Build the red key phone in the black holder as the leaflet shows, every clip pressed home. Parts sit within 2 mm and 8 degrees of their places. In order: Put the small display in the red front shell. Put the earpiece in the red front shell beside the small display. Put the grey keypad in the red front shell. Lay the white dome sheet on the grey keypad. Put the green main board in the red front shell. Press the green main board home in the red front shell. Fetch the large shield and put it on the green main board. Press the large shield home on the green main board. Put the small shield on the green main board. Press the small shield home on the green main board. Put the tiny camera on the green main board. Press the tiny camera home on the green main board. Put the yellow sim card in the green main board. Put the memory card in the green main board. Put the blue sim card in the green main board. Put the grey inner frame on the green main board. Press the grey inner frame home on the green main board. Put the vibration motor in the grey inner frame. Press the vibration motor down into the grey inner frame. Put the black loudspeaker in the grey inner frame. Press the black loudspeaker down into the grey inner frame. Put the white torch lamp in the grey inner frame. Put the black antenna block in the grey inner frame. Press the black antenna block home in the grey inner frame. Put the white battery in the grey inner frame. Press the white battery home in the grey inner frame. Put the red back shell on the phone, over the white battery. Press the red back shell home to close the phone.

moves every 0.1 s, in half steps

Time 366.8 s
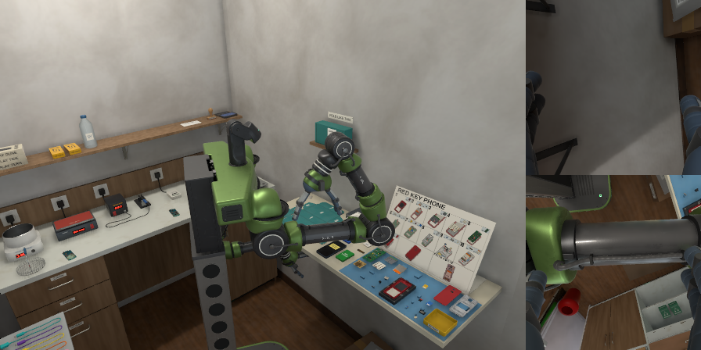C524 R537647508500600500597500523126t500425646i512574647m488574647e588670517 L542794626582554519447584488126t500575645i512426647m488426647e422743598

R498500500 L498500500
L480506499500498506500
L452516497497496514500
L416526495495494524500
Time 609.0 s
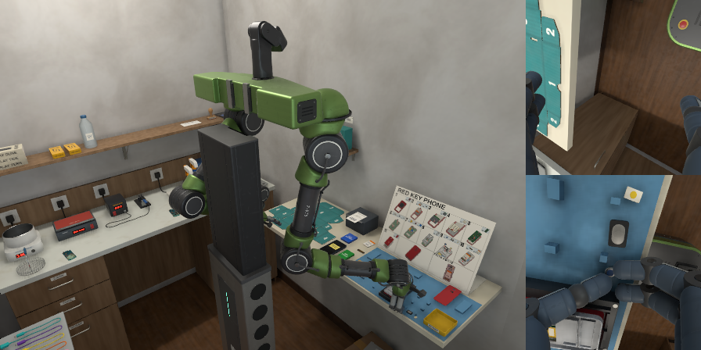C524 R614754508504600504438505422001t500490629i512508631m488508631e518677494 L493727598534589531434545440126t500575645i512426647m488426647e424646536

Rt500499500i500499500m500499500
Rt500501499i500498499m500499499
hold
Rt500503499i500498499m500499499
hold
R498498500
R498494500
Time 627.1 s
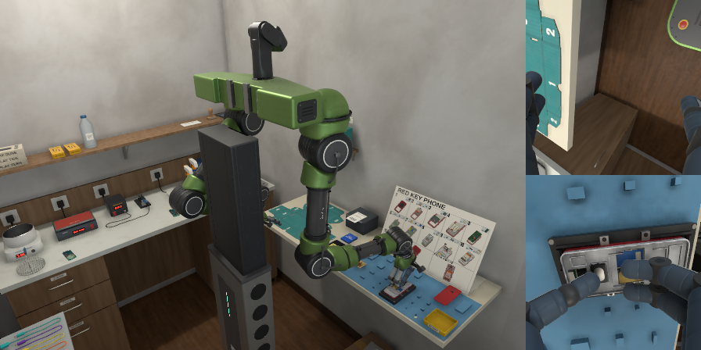C524 R622745530493600495420491441019t500479633i512515631m488515631e533680490 L493727598533589531434545440126t500575645i512426647m488426647e424646536

Rt500504497
R504496502
Rt500504498
Rt500502499
hold
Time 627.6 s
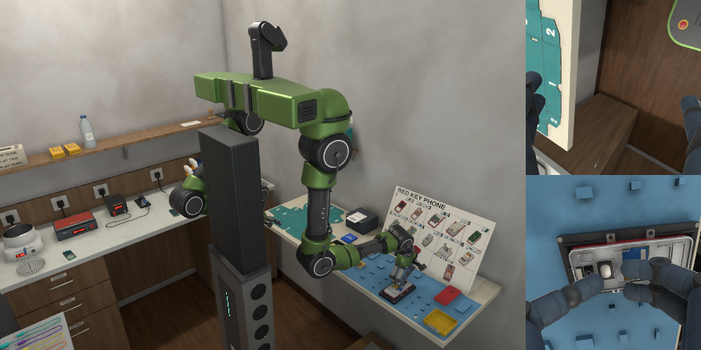C524 R623744531493600495420491441014t500484630i512515631m488515631e534680491 L493727598533589531434545440126t500575645i512426647m488426647e424646536

R500500498
R499500486502500498500
R498500470502502496500t500503500i500498500m500497500
R497502444504502494500t500502499i500499500m500499500
R497502420506502492500t500502500i500498500m500498500
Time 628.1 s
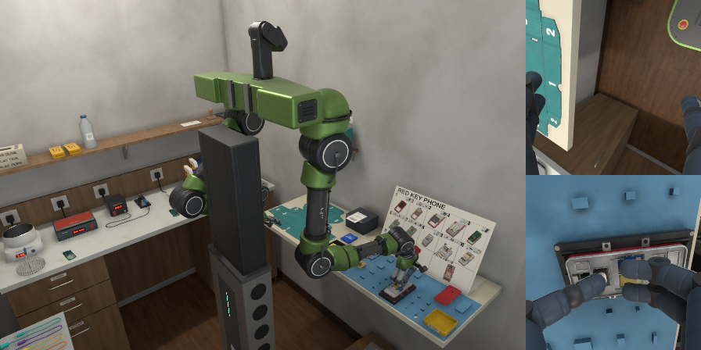C524 R623744528494600496420493441011t500485630i512514630m488514631e531680490 L493727598533589531434545440126t500575645i512426647m488426647e424646536

R496504396507502490500t500502499
R495506382509504488500t500501500
R495508380507504488500m500499500
R494510387507504488500
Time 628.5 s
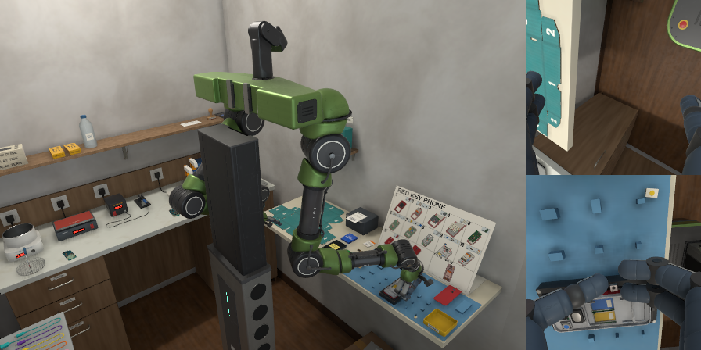C524 R623745513498600500419498442009t500487629i512513630m488513631e524679492 L493727598533589531434545440126t500575645i512426647m488426647e424646536

R495510410505504490500
R496510430
R499510452502502494500
R500510468
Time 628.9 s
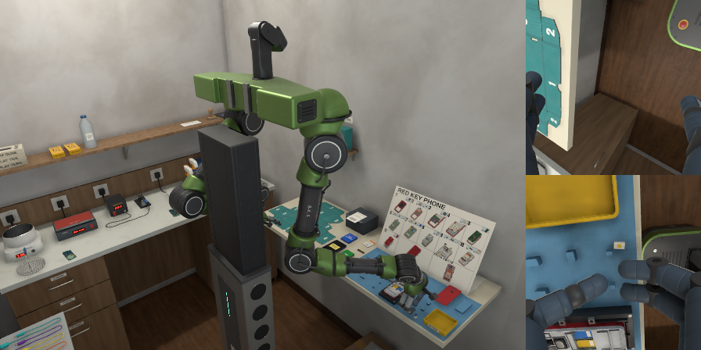C524 R622747499503600503418505444009t500487629i512513630m488513630e521678495 L493727598534589531434545440126t500575645i512426647m488426647e424646536

R499510482
R499506490
hold
hold
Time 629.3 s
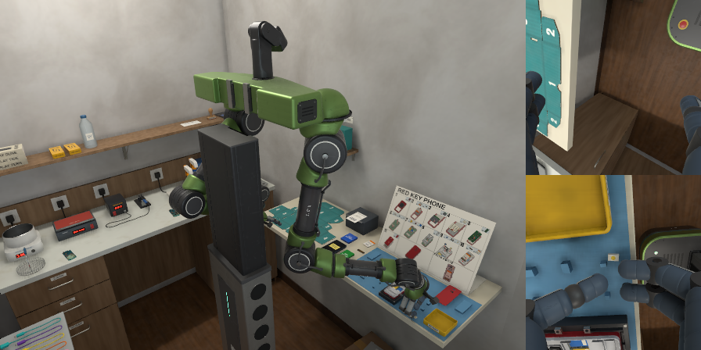C524 R622748496505600503418506444009t500487629i512513630m488513630e521678496 L493727598533589531434545440126t500575645i512426647m488426647e424646536

hold
R507504488500516500500t500499500i500501500m500501500
R511508479500530500500
R513512477500530500500
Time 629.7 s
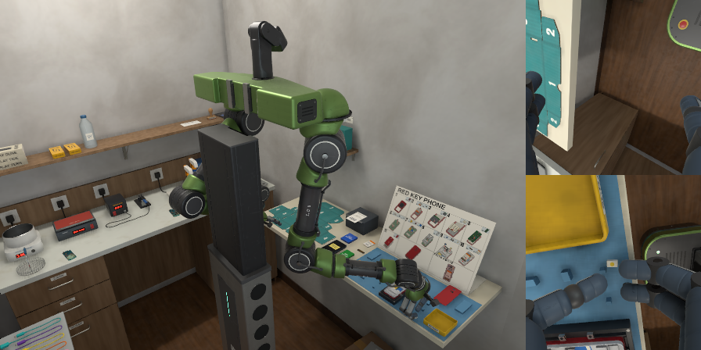C524 R623749495505600503413505451010t500486629i512513630m488513631e522678496 L493727598534589531434545440126t500575645i512426647m488426647e424646536

R509516484
R504518494
R500518498498504500500
R500516500
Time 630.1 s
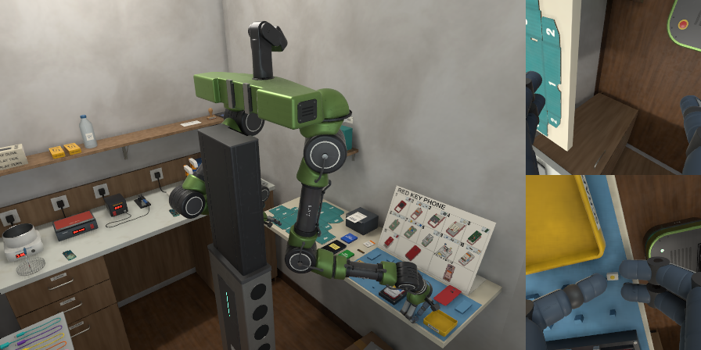C524 R624751493505600503410505456011t500486629i512514630m488513631e522678496 L493727598533589531434545440126t500575645i512426647m488426647e424646536

R500510500
R500506500500500500500
hold
hold
